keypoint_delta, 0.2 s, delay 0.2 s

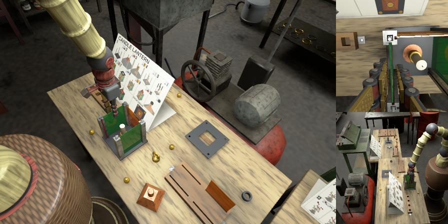R -188 702 534, 0 100 0, 66 0 -75, 14. Camera 863, 5 79 61, 100 -6 0

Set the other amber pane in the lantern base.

R500488500
